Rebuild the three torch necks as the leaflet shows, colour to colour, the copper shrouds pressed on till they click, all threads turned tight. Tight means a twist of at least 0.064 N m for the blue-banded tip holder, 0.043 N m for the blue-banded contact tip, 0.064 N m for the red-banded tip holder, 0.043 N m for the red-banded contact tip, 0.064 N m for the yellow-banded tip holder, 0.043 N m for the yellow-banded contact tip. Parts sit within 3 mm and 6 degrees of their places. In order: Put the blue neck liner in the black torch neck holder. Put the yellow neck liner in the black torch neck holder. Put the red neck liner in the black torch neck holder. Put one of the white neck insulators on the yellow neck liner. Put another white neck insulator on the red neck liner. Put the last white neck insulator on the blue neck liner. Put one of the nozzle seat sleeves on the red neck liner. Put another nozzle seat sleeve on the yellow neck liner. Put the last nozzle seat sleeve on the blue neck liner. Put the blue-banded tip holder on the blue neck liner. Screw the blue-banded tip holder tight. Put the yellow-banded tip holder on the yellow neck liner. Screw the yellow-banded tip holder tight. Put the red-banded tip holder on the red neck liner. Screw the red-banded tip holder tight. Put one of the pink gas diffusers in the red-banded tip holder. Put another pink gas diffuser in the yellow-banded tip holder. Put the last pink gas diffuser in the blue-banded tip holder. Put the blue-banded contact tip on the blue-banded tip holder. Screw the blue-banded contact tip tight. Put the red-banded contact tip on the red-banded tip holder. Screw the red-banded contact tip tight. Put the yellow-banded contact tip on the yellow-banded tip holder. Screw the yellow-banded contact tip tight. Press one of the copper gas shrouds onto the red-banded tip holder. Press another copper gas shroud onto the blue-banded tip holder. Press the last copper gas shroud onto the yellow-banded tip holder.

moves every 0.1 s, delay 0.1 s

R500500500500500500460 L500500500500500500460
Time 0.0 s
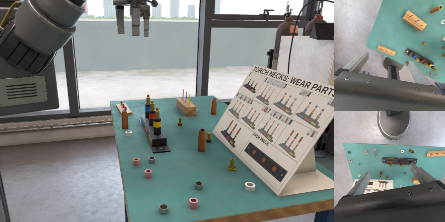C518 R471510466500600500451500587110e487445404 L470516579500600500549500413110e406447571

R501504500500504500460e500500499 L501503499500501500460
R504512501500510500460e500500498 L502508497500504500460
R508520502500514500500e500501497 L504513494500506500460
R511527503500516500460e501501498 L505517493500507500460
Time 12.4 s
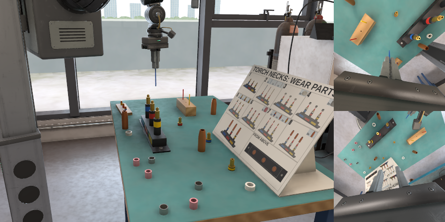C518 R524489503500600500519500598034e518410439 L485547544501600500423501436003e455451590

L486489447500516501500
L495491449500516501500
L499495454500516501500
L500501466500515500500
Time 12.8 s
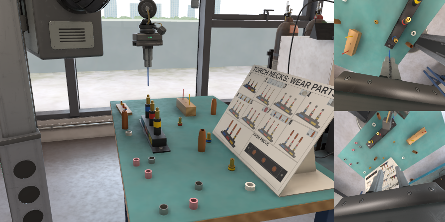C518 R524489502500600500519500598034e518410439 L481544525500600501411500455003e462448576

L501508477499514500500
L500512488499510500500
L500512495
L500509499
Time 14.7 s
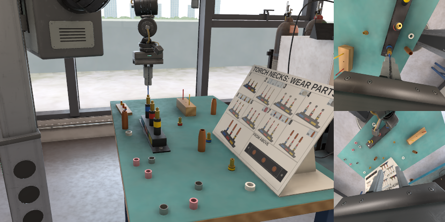C518 R524489503500600500519500598034e518410439 L482563518500600500405499467003e469462569

L500517500
L500513500
L500509500
L499505500
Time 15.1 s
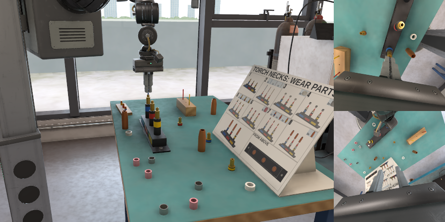C518 R524489503500600500519500598034e518410439 L482568518500600500405500467003e470467569

L499502501
hold
L500500500
hold
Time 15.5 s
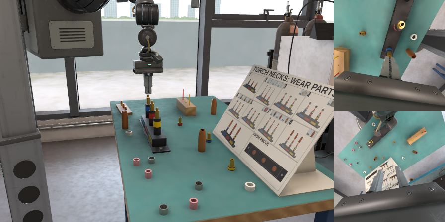C518 R524489502500600500519500598034e518410439 L482569518500600500405500467003e470468569

hold
L500500500500501500531
hold
hold
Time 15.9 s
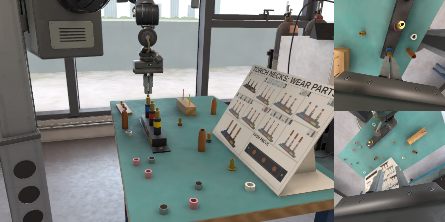C518 R524489503500600500519500598034e518410439 L482569518500600500405500468020e470468569

hold
hold
hold
L500497500
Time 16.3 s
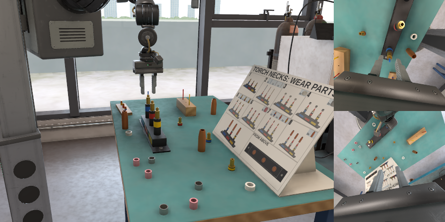C518 R524489503500600500519500598034e518410439 L482569518500600500405500468034e470468569

L500491500
R500503502500502500500 L498484503
R500510507500507500500 L496479508
R500521514500510500500 L492478520e489478519
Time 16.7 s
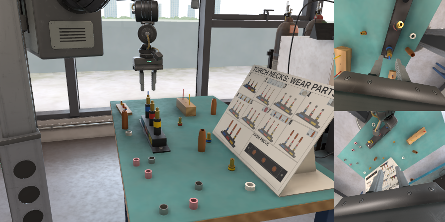C518 R524491503500600500523500597034e519411441 L481564519500600500405500468034e469463570

R501532522500511500500 L486480536e482479532
R502541528500511500500 L481488549e476485544
R502547533500512500500 L478498555e472495551
R502549534500512500500 L478506555e471502549
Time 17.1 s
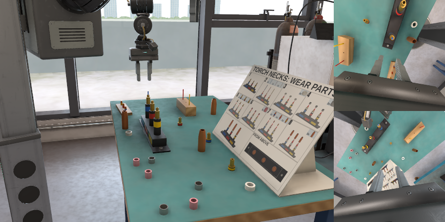C518 R525505513500600499538500593034e524420452 L475559536500600500405500468034e460457586

R501550533500511500500 L478510552e470506546
R502549532501511500500 L481510545e472507539
R502549531501511499500 L484508538e474506533
R502549532501512499500 L488506528e480504523
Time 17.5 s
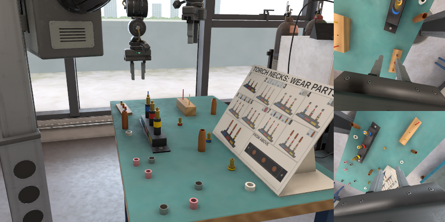C518 R525525526500600499552501586034e527433468 L467562554500600499405500468034e449460602

R502550532501512500500 L492504518
R502550533501511500500 L496502510
R503549532500511500500 L499501504
R503549532500511499500
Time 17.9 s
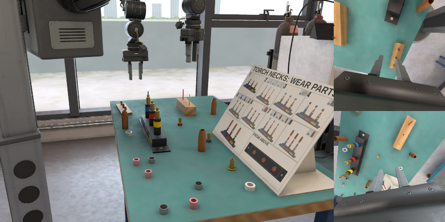C518 R526545539499600499564501577034e527449482 L465564559500600500405500468034e445461606

R502549532501511499500
R501548532501511499500
R502546529501512499500
R502541524501512499500
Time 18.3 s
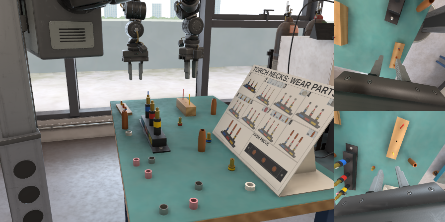C518 R526564551500600499576501566034e521466496 L465564559500600500405500468034e445461606

R502536517501511500500
R501527510501509500500
R501518504
R500510501
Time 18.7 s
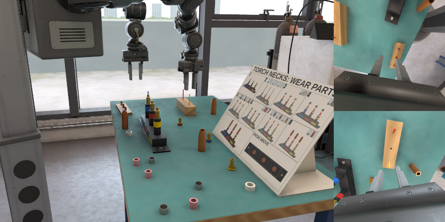C518 R527575556499600500583501556034e517477501 L465564559500600500405500468034e445461606

hold
hold
hold
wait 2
R500504499
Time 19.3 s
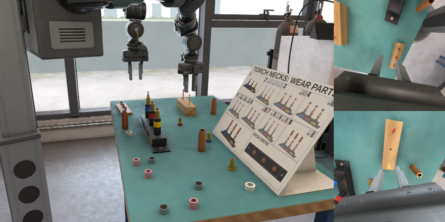C518 R527576556500600500583500556034e517478501 L465564559500600500405500468034e445461606

R500509499
R499512499
R499512500e499514500
R500509500e500513500
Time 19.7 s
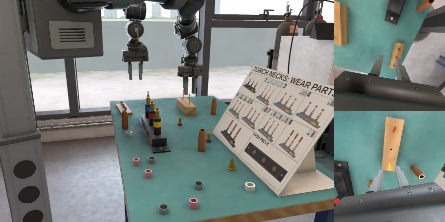C518 R526580556500600500583500556034e517481501 L465564559500600500405500468034e445461606

R500506500e500511501
hold
hold
hold
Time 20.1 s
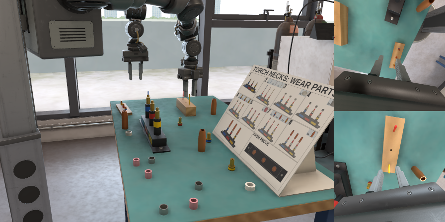C518 R527582556500600500583500556034e516484501 L465564559500600500405500468034e445461606

R500500500
hold
hold
R500500499500500500466
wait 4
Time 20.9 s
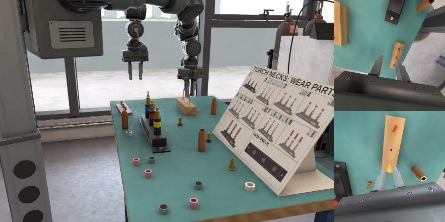C518 R526582556500600500583500556006e517484501 L465564559500600500405500468034e445461606

hold
R500497500 L499499504
R500491500 L498499512
R500481500 L495500524
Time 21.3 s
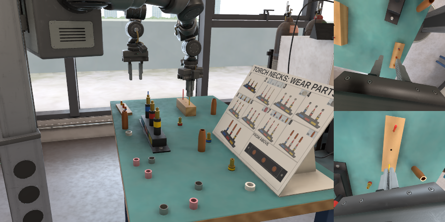C518 R527581556500600500583500556003e517483501 L465563560500600500405500468034e444461608

R500470500 L493500536
R499464497 L492500541
R497463490 L493500538
R495465477 L494500529
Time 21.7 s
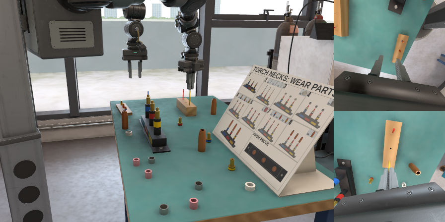C518 R526568555500600500583500556003e520473498 L462564576500600499405500468034e432461617

R493468461 L497500518e486497508
R492474449 L499499509
R490480442 L500499503
R489486440
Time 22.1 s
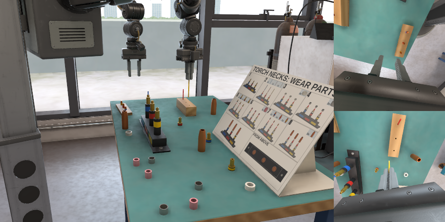C518 R524558540501600501583499556003e532463481 L461564581500600500405500468034e428460619

R489491442
R490494448
R491497457
R494498467
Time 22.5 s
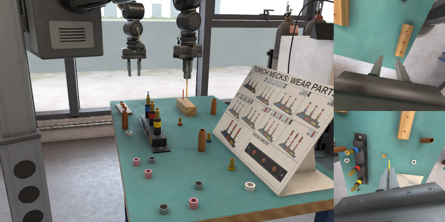C518 R520554519500600501583499556003e540460465 L461564581500600500405500468034e428460619

R496499478
R498499488
hold
hold
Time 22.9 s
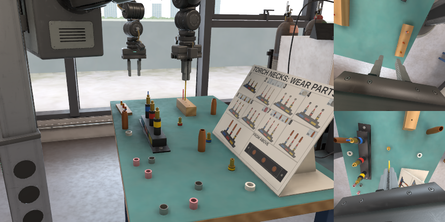C518 R519554511500600500583500556003e541460460 L461563581500600500405500468034e428460619

R499500500
hold
B500500499
B500500492
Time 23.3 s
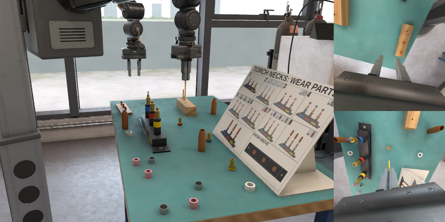C518 R518554511500600500583500556003e541460460 L461564581500600500405500468034e428460619

B500500480
R501500499 L501500499 B500500465
B500500451
R502500497 B500500441
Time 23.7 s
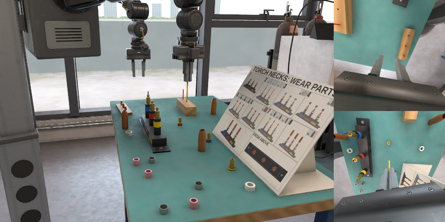C518 R522554497500600500589500546003e539460447 L473564573500600500402500480034e442460616

R501500497 L501499498 B500500434
B500500428
B500500426
L500500500 B500500427
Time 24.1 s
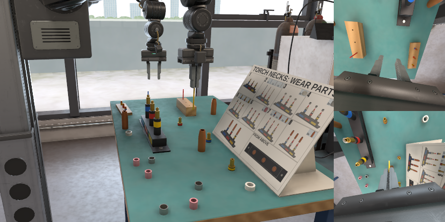C518 R524554474500600500596500528003e530460418 L490564558500600500400500498034e470460605

B499500433
B499500440
B500500450
B500500463
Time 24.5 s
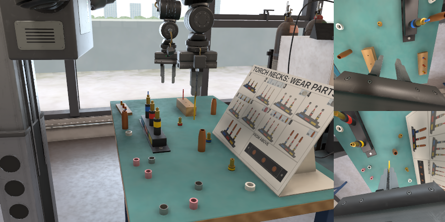C518 R522554451500600500599500510003e518460396 L504563540500600500401500516034e493460590

R500500502 L499500502 B500500477
R500500502499500500500
R500500503 L499500502
hold
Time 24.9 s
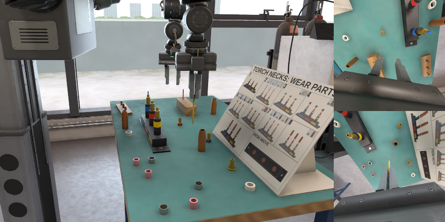C518 R521554447500600500600500506003e515460392 L507564536500600500402500521034e497460587

hold
hold
hold
L500500500
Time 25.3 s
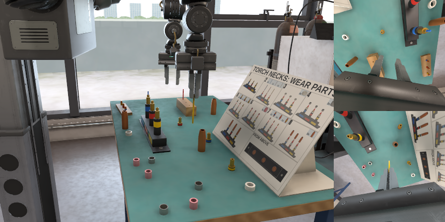C518 R521554447500600500600500506003e515460392 L506564537500600500402500520034e497460587

hold
hold
hold
hold
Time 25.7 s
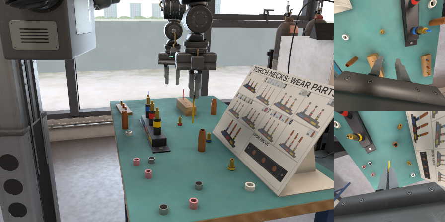C518 R521554448500600500600500506003e515460392 L506564537500600500402500520034e497460587

R495497504 L502500506
R490493510 L505500515
R481487519 L509499530
R474481526 L512499541e479505534
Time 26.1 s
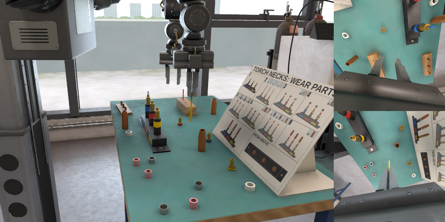C518 R517551451500600500600500506003e515458395 L508564542500600500402500521034e494461592

R468477532e497472531 L515499549e475509538
R466477534e495468535 L516500552
R464481534e495475538 L517503553
R465486534e496486538 L517508551
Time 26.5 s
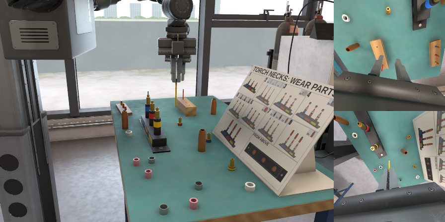C518 R504543464500600499600500506003e513448409 L514564562500600499402500520034e484463605

R469495530e497495536 L516514546e484518522
R474504525e499502532 L514519541e487523517
R482512518e502510524 L510523531
R490516510501500500500e503513515 L506522519
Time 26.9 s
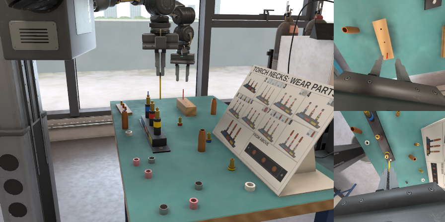C518 R493543474500600499600500506003e513448422 L520571579499600499402500521034e479470612

R496516503 L503517508
R499512499 L501511501
R500506499 L500506499
hold
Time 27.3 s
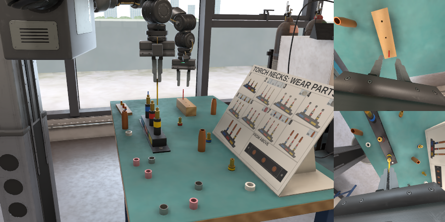C518 R493548475500600500600500506003e514452424 L520576581500600500402500520034e479474612

hold
hold
hold
L500499499
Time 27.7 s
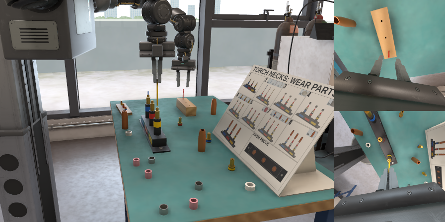C518 R492548475500600500600500506003e514452424 L520576581500600500402500520034e479474612

hold
hold
hold
R499506499 L500505499
R499512497 L501509498
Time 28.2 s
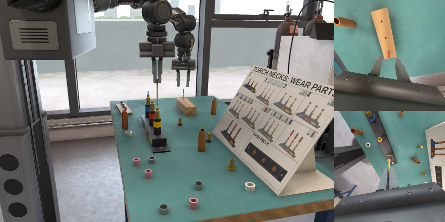C518 R492548475500600500600500506003e514452424 L520576581500600500402500520034e480474612

R499520497 L501512498
R500526497 L501512499e502512498
R500535498 L501510500
R501537499 L502507500e499510502
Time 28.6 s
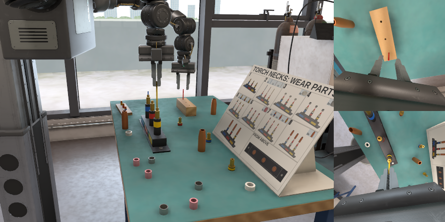C518 R492553474501600501600499506004e515457425 L520580580500600500402500520034e481478611

R500538499 L502504500
R499534499
R502501500500500500500 L502498500
hold
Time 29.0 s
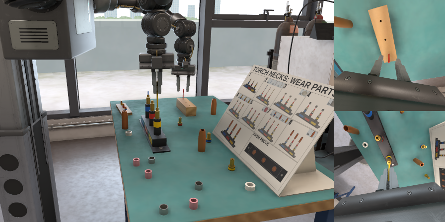C518 R492557474501600500600499506004e516460425 L520582580500600500402500520034e480479611

hold
L500500500
hold
L500500500500500500466
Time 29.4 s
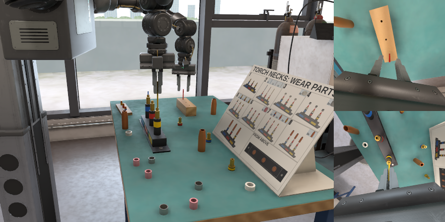C518 R493557474501600500600499506004e516460425 L521581580500600500402500520034e480479611

hold
hold
hold
hold
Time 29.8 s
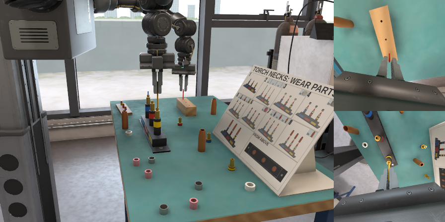C518 R493557474501600500600499506004e516460425 L521581580500600500402500520003e480479611

hold
R501499500 L500498500
R500494500 L500494500
R500486500 L500485500
R500477500 L499475500
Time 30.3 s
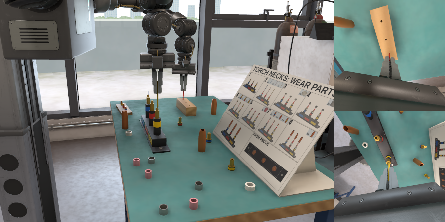C518 R493556474501600500600499506004e515458425 L521580580500600500402500520003e480478612

R502474498 L498468498
R506475493 L498466497e495478503
R515481484 L495471491
R526489474 L490480482
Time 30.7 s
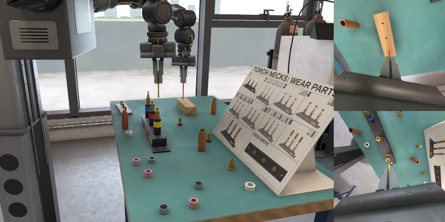C518 R495546473501600500600499506004e514450419 L520568580500600500402500520003e477470613

R533498467 L486489475
R537508464 L485495473
R536515464 L487499477
R533517467 L490500485
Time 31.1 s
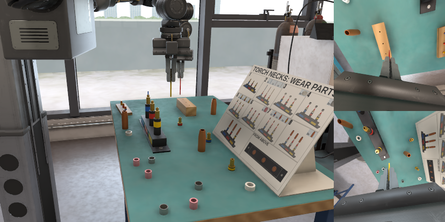C518 R507547460501600501600499506004e515453403 L515564570500600500402500520003e479469611

R528516472e499509475 L494500492
R523513478e499507482 L497500497
R518510484
R512506489
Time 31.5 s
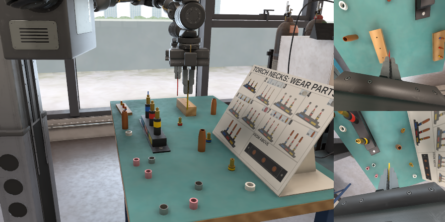C518 R518552450501600501600499506004e514456394 L513564567500600500402500520003e480469611

R506504493
hold
hold
hold
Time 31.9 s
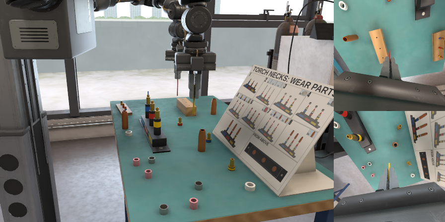C518 R521554447501600501600499506004e514457393 L513564567500600500402500520003e480469611

hold
hold
B500500507
B500500519
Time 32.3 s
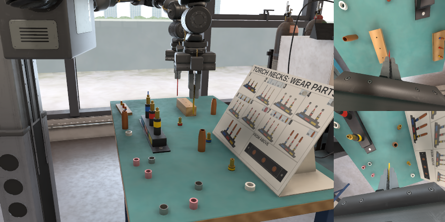C518 R521554448501600501600499506004e515457393 L513564567500600500402500520003e479469611

R500499501 B500500534
R500499503 B500500548
R500499503499500500500 L498501503 B500500559
B500500566
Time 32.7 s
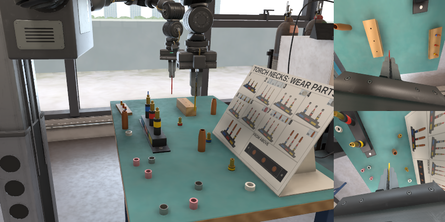C518 R523554461501600501598499518004e524457409 L502564579500600500400500509003e460469620

R499500501 B500500572
B500500574
B500500572
B500500567
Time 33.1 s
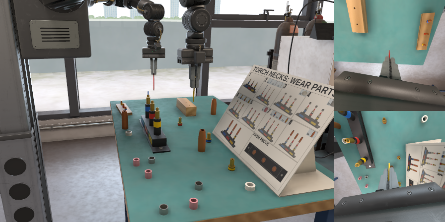C518 R523554488501600500592499538004e536457438 L477564598500600500401500488003e428469629

B500500561
R500500499 B500500550
B500500537
R501500498 L501499498 B500500523
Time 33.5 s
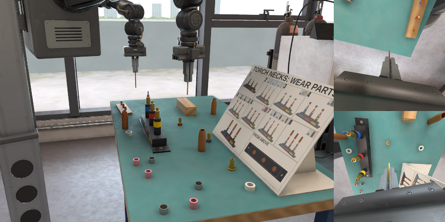C518 R519554508501600500585499553004e540457459 L455564609500600500404500471003e403469631

L502499498
R501500497
R501500498 L502499499
hold
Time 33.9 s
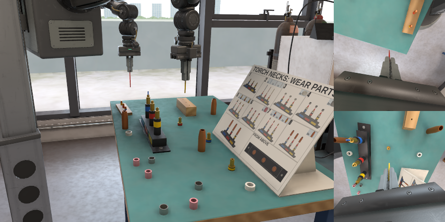C518 R519554511501600501583499556004e540457460 L452564610500600500405500469003e401469631

hold
hold
R501500507
R503501516
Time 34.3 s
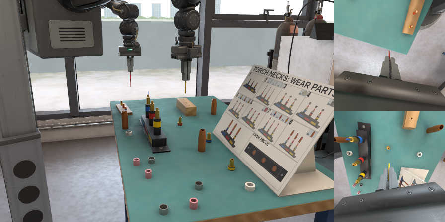C518 R519554511501600500583499555004e540457461 L452564610500600500405500469003e402469631

R506502530
R508503542
R509504552
R509505555
